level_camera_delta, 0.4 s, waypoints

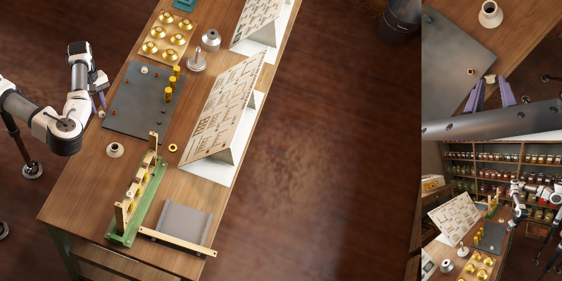R -210 1558 963, 23 91 -34, -82 0 -57, 27. Base. Camera 2404, 10 87 48, 99 -12 0

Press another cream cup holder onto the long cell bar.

R502528504505509503497
